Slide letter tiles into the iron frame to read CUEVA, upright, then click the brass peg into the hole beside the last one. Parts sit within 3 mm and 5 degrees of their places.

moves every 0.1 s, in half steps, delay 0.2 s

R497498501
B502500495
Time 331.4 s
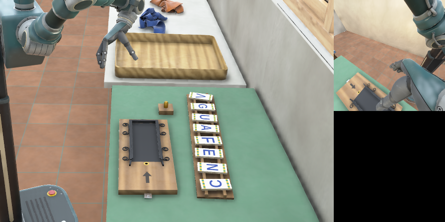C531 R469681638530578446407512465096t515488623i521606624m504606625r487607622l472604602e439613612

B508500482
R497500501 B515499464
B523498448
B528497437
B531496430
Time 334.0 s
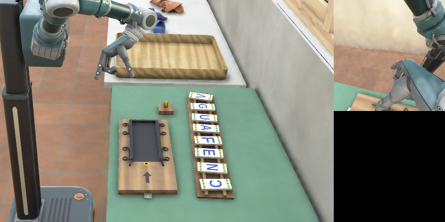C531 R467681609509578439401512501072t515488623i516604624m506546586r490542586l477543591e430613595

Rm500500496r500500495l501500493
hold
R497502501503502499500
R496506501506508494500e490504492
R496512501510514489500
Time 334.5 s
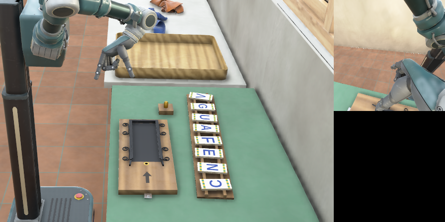C531 R467681609509578439401512501072t515488623i515606624m506543575r490540567l479539560e430613595

R494516500514518486500e473504486
R496520501518524481500e466504483
R497524503523530476500e458506481
R500528506529536472500e453512472
R506530506533542467500e447516470
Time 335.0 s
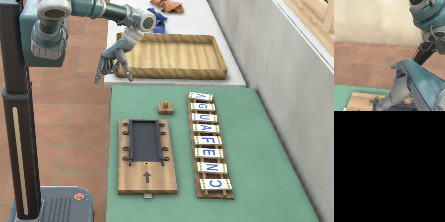C531 R467686609510584447404523518072t515488623i515606624m506544575r490540567l479539560e425614592

R514530509536548464500e441522468
R523526513539554463500e439528468
R531522513544558460500e438536465
R543516511546562459500e437542463
R552510508549566458500e437550463
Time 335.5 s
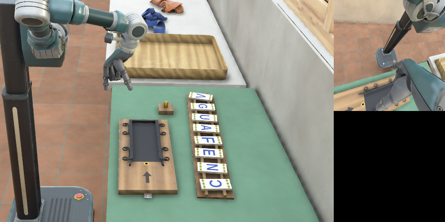C531 R471693611519593469432535564072t515488623i515606624m506544575r490540567l479539560e411618585

R561502503553570459500e441556464
R568496495556574463500e444562465
R574490484557576465500e452566468
R577486474558576468500e458570470
R577484464559574470500e466572471
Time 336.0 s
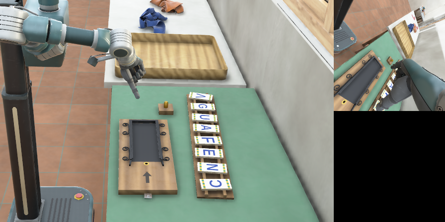C531 R486695612538592492488514598072t515488623i515606624m506544575r490540567l479539560e396630577

R574486454560574475500e473574473
R571492445559572479500e481572476
R564500440557570484500e490572480
R558510438555566488500e500570481
R551518440554562492500e502564484
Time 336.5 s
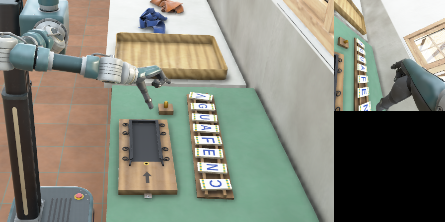C531 R508691600559580507553455572072t515488623i515606624m506544575r490540567l479539560e389647570

R544524442551558495500e509560486
R537530445545554499500e510554489
R530534451540550502500e516548491
R526536458535546502500e520544492
R521536465531540503500
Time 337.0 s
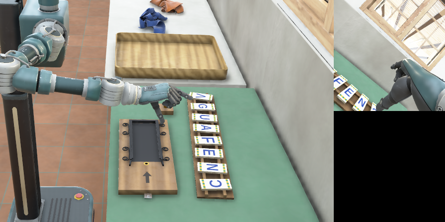C531 R520697584567574508573433511072t515488623i515606624m506544575r490540567l479539560e390663566

R515534471527534503500
R511532476522530504500
R507526481518526504500e516518497
R505522487511520504500e511514498
R501516490508514503500e510514497
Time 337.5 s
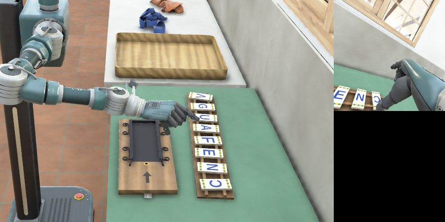C531 R524706576567574506573437473072t515488623i515606624m506544575r490540567l479539560e395670564

R499508496506508502500
R498502499
hold
R497498501
hold
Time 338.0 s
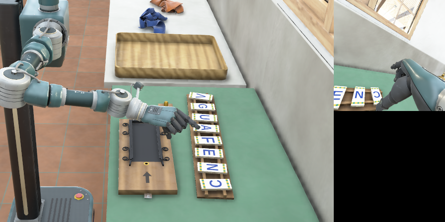C531 R525711573565576504571441460072t515488623i515606624m506544575r490540567l479539560e397673564

hold
hold
hold
R496496505
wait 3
R514512497511518506500t500503501i500497501
R531526492522534510500t500509502i500492502
R541538491527542514500t500511501i500489501
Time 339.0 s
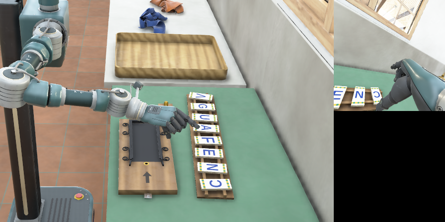C531 R525710573565576504571441460072t515488623i515606624m506544575r490540567l479539560e397673564

R542540490527544514500t500512500i500487500
R540540489529546515500t500510500i500489500
R540538489529546515500t500510500i500495500
R540538489529544515500t500506500i500494500
R539538486527544514500t500504500
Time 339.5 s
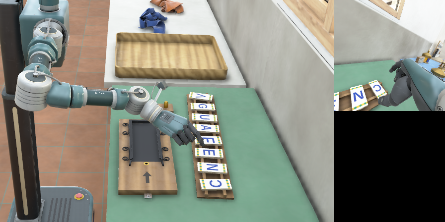C531 R534720570557582501556462427049t515503624i515589625m506544575r490540567l479539560e415675564

R537540486527544514500t500505500i500494500m500500499r500500499
R536540489527544514500t501518498i501482498m500500497r500500497l500501498
R531538492525540513500t500502500i500497500m500500499r500500499l500501500
R521532495521534512500t499495500i499506500m500500501l500500501
R510518497513520507500
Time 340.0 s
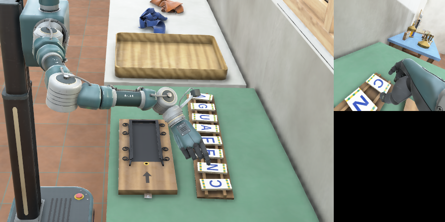C531 R544731566546589502525489404031t516515624i516578625m506544574r490540566l479539559e436677570

R500506500
R496498501
hold
R500498500
R513508494
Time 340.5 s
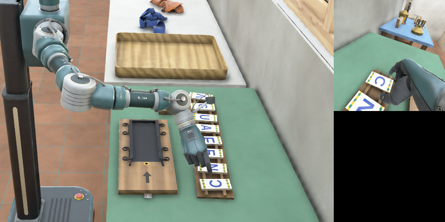C531 R547736565542591505510500400038t515510624i515584625m506544574r490540566l479539560e443679573

R524518487500502500500e531500515
R531534485500504500500e537508522
R529542483498504499500e536516524
R519552490
R508550494500502500500
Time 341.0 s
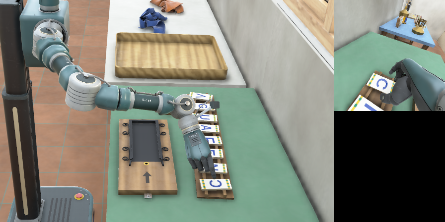C531 R551740563542591504509500400039t515510624i515584625m506544575r490540566l479539560e448679576

R500540500
R497528501
R499514504
hold
hold
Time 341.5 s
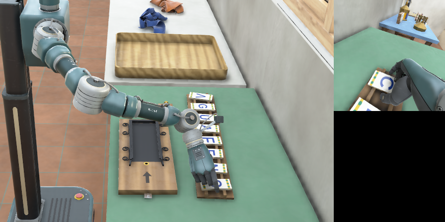C531 R554752561542591503507500400039t515510624i515584625m506544575r490540566l479539560e452684579

hold
Rt500506500i500494500
Ri500489500
Rt500506500i500495500
Rt500504500i500501500
Rt501503500i501497500m500500499l500500499
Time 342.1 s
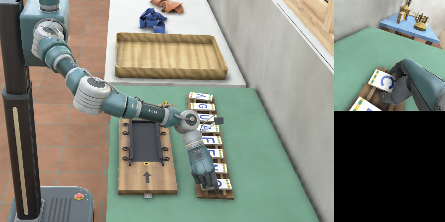C531 R554752561542591503507500400032t514514624i515578625m506544574r490540566l479539560e453684580

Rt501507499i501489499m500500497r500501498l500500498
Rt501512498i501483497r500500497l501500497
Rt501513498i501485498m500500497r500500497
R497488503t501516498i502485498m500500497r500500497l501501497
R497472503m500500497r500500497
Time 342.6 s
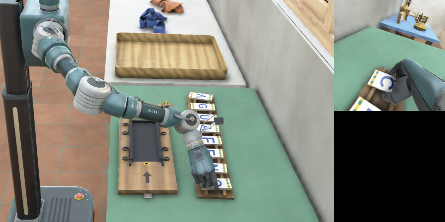C531 R554752561542591503507500400029t515515624i515576625m506544572r490540565l479539558e453684580

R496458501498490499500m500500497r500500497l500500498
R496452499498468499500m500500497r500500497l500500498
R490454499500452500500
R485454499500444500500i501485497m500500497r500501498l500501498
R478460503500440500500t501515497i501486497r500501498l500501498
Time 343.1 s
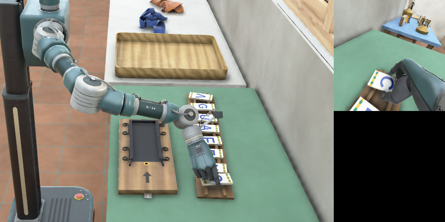C531 R554747561542591505512500401029t515516624i515575626m506544568r490540560l479540555e449682577

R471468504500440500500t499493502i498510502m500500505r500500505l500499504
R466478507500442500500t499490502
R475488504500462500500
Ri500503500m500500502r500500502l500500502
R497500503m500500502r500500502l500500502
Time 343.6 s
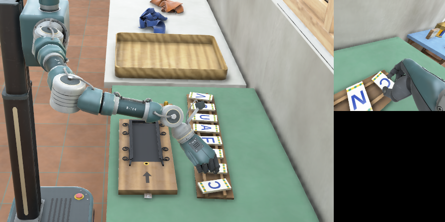C531 R548736562533591527563500422017t515524624i515570625m506543569r491540562l479539556e435678570

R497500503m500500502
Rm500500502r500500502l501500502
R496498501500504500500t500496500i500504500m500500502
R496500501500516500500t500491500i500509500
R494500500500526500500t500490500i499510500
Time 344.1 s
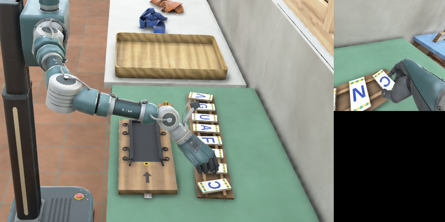C531 R547736562531591529568500426022t515521624i515573625m506543572r490540565l478539559e433678569

R494500498500532500500i500507500
R495500496501534498500
R494502498499534497500
R494502498498534499500
R494502498500534500500
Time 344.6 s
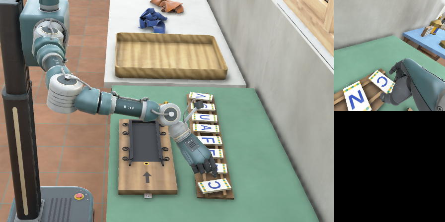C531 R546737561537590522550500413038t515511624i515584625m506543574r491540566l479539560e434678569

R495500496500530500500
R494500498
hold
hold
R497498503500500500500
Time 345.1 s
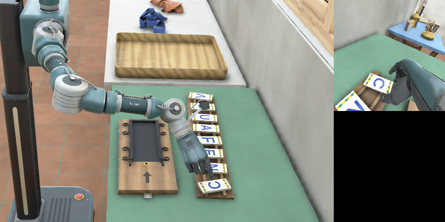C531 R546738559541591511527500404038t515510624i515584625m506543574r491540566l479539560e438679571

hold
hold
R512506502
R527514501
R533530501
R531540503
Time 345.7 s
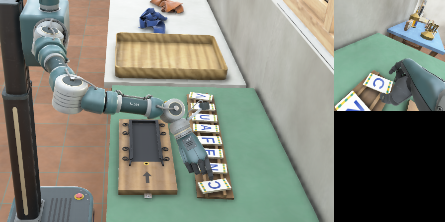C531 R546738559541591511527500404038t515510624i515584625m506543574r491540566l479539560e438679571

R518544502
R508542503e525512513
R500534500
R499524502
hold
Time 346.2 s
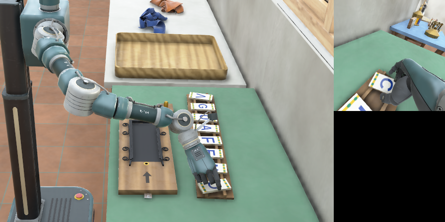C531 R553748559541591511527500404038t515510624i515584625m506543574r491540566l479539560e446683575

R497502503
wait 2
R497498501t501504500i500497500
Rt501506500i500491500
Rt500505500i500490500
Rt500504500i500495500
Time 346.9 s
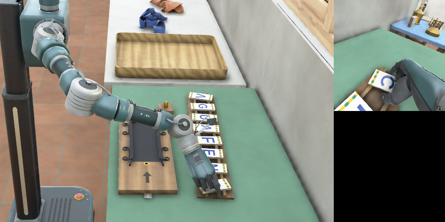C531 R553752559541591511526500404038t515510624i515584625m506543574r491540566l479539560e447684576

Rt500501500i500499500
Rt500507499i500494499m500500499r500500499l500500499
Rt501513498i501488498m500500497r500500497l500500497
Rt501514498i502486498
R497494501t501515498i502485498m500500497r500500497l501500497
R497480501m500500497r500500497l501501497
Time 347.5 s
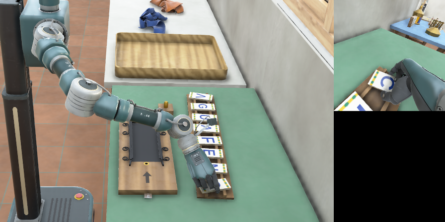C531 R553752559541591511526500404029t515516624i515576625m506543572r491540564l479539558e447684576

R497464501500498500500i501485497m500500497
R496452501500480500500m500500497r499500497l500500498
R494452500499458502500m500500497r499500497l500500498
R487452500500444500500
R480456501500440500500m500500497r500501498l500501498
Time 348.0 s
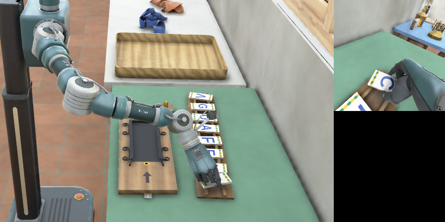C531 R553745559539591515535500406029t515516624i515575625m506544567r490540560l479540554e445682574

R471464504500440500500
R463474508499440502500
R458484510497440501500m500501498r500501499l500501499
R456492510498440499500
R455496512500440500500
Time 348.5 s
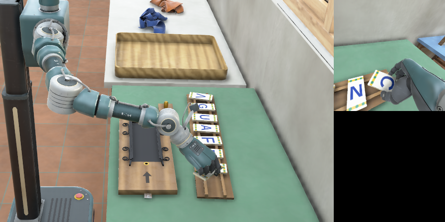C531 R547736560526591533577501437029t515516624i515575625m506544564r490541557l479541552e434679569

R455498514502438501500m500501500r500502499
R454498515499438502500
R457498514500438500500
R456498516500438500500e524508509
R456500516499438502500e534506512
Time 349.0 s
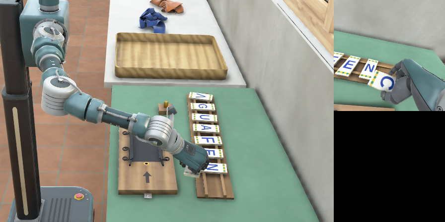C531 R536736563508591541598500480029t515516624i515575625m506545563r490543556l478542551e430679568

R456498516499438502500
R457498514499440502500
R456498516502440501500
R455498518501440503500
R453498517499438502500
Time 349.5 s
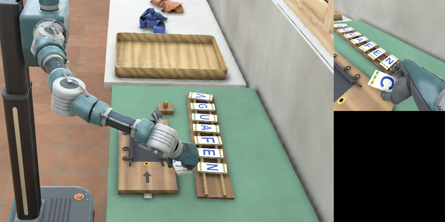C531 R524735566484591539593500538029t515516624i515575625m506545563r490543556l478542551e436681570

R455496518499438502500
R453496517499440502500
R453498517499440502500
R453498517499440502500
R453500517499440502500e522496516
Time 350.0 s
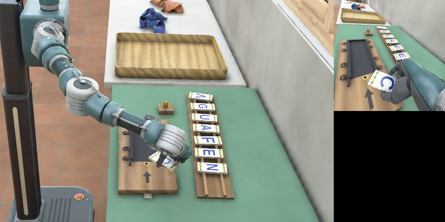C531 R512735569466591526560499580029t515516624i515575625m506545563r490543556l478542551e446683575

R455506518499438502500
R456514516499440502500
R465526515500442500500
R473534510500448500500
R483536505500468500500
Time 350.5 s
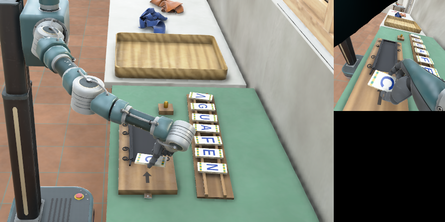C531 R501738572458591505511500599029t515516624i515575625m506545563r490543556l478542551e450683577

R491534501499488502500
R496520501
R497506503
hold
hold
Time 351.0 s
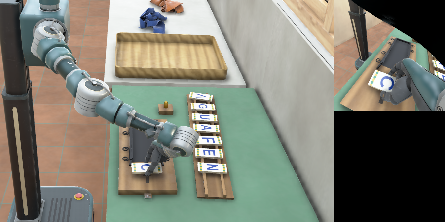C531 R499746572457590497491499600029t515516624i515575625m506545563r490543556l478542551e453686580

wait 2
R498500506
R499502510500502500500
R500504513500504500500
R500504513
R499502510499504497500
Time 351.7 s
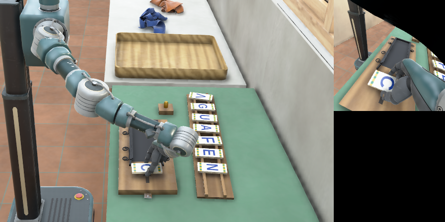C531 R499746572457590497491500600029t515516624i515575625m506545563r490543556l478542551e453686580

R499502510
R497504508
R498506506
R499506504
R497504503
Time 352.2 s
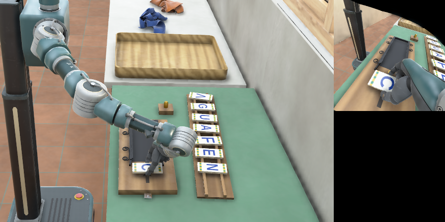C531 R499748575458591498494500600029t515516624i515575625m506545563r490543556l478542551e451687579

R497504503
R495504502
R497506503
R497498503
hold
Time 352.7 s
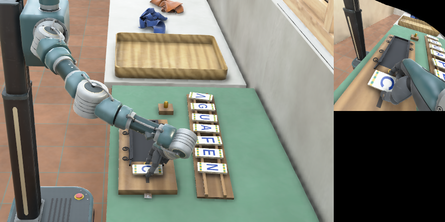C531 R499749575458591498494500600029t515516624i515575625m506545563r490543556l478542551e452688580

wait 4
Rt501513498i501489498
Rt500505500i500496500
Rt500499500i500501500
Rt500499500i500501500
Rt500498500i500502500
Rt500498500i500502500
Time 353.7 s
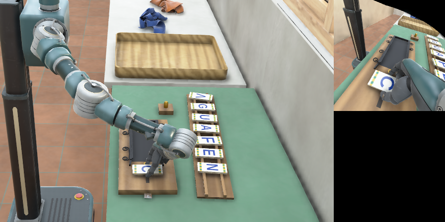C531 R499749575458591498494500600031t515514625i515576625m506545563r490543556l478542551e452688580

Rt500497500i500504500
Rt500498500
Ri500503500
hold
hold
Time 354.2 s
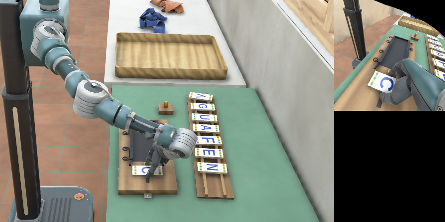C531 R499749575458591498494500600036t515511625i515580625m506545563r490543556l478542551e452688580

R497498509502500501500
R495496520506500502500
R495496532508500501500m500499503r500499502l500499501
R495496543509500499500t500501500
R494496551l500500501
R493498555r500500501l500500501
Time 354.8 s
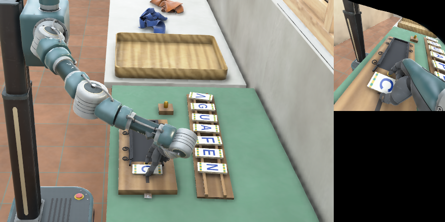C531 R499749577457590500494497600038t515510625i515581625m506545563r490543556l478542551e451688579

R494498553t500502500
R495498549
R496498541
R496498530t500501500
R496498518
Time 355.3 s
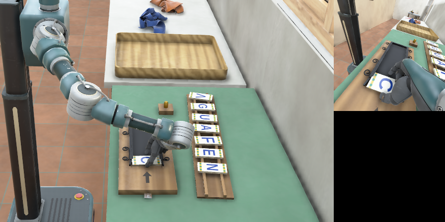C531 R498748589457590502494495600037t515511625i515581625m506544566r490542558l478541553e447688577

hold
hold
hold
R499476502t500498500i500502500m500499503r500499503l501499502
R501452504501502496500m500500506r500499505l501498503
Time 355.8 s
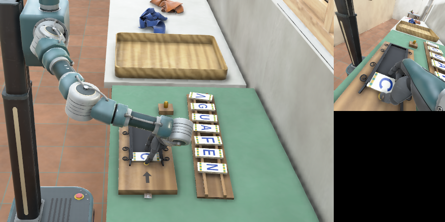C531 R498748594457590502494495600036t516511625i515581625m506544566r490542558l478541553e446688576

R508430518500502487500m500500506l500499502
R519426536499502478500m500500505r500499504l500500502e481472487
R539442563499504472500r499500502l500500502e498476495
R556466582500504470500r499500502
R564486593500504470500t499500500m500500501l500500502
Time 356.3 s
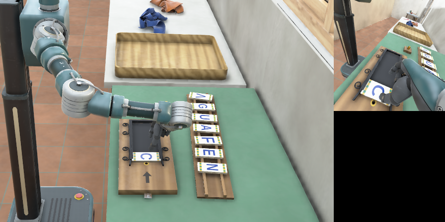C531 R502735599467594503495495600039t516510625i515583625m506544573r491540564l478539556e443684574

R566494596501504468500r500500501
R564498595499504468500l501500502
R562498594499502468500
R564498595499502468500
R564498595499504468500e536506525
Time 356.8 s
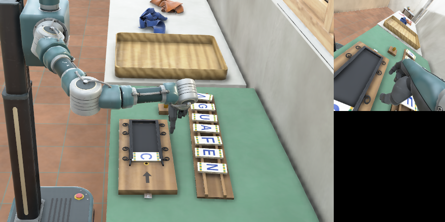C531 R518733620490599503497497600039t515509625i515583625m506544574r490541566l478539559e448684577

R564498595499504468500e537504528
R562498594499504468500e538506531
R563500597499502468500e540508536
R562500594499502468500e543512541
R558504587498502470500e540514542
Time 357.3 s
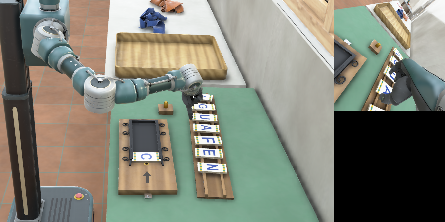C531 R537733646520598501500499600039t515509625i515583625m506544574r490541566l479539559e458685584

R550514575499504472500e533516537
R534526553499502478500
R519530530499502485500
R506522513
R499508504499500496500
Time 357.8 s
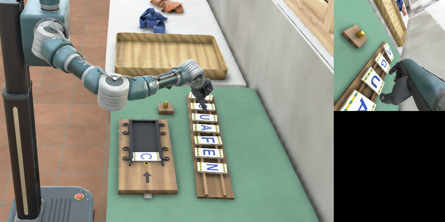C531 R551736665541591500502500600039t515509625i515583625m506544574r490541566l479539559e468688594

R497500501
hold
hold
hold
R497500501
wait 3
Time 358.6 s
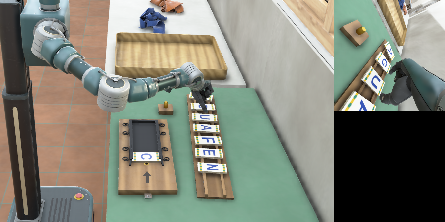C531 R552738665544590499502500600039t515509625i515583625m506544574r490541566l479539559e468690594

R501512504500502500500
R502526507500504500500
R501540509500504500500
R501542509500504500500
R500542506500504500500
R499536504500504500500
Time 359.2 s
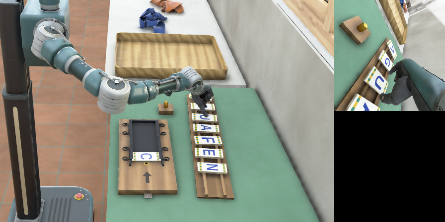C531 R552744666543590498504500600039t515509625i515583625m506544574r490541566l479539559e468692595

R497530501
R497520501
R497512501
hold
hold
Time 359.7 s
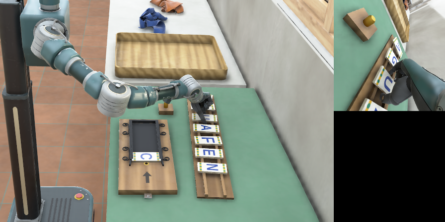C531 R553752666543590497507500600039t515509625i515583625m506544574r490541566l479539559e468696597

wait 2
Rt500502500i500497500
R497498503t500508500i500494500
Rt500511500
Ri500495500
Rt500498500i500499500
Rt501502499i501493499m500500499l500500499
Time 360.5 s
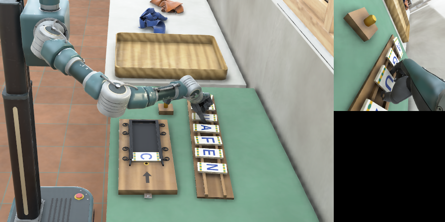C531 R552753667543590497507500600030t515516625i515579625m506544574r490541566l479539559e468696597

Rt501508498i501488498m500500497r500500497l500500497
Rt501514498i501486498
R497494501m500500497r500500497l501500497
R497480501t500516498i501486498m500500497r500500497l501501498
R497462501m500500497l501501498
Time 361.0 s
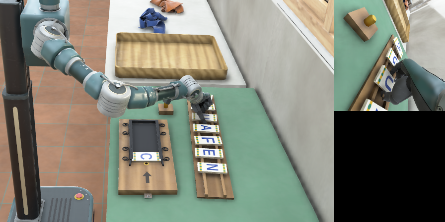C531 R553753667543590497507500600029t515516624i515576625m506544572r490540563l479539557e468696597

R494442498m500500497r500500497l500500498e500472489
R491430490t501510498i501492499m500500497l500500498e495468483
R477430464500498500500t500505499i500498500m500500497r500501497l500500498e477466464
R459444436500496500500t500504500i500500501m500500497l500501498
R446468413500496500500t500503500i500501501m500501498l500501499
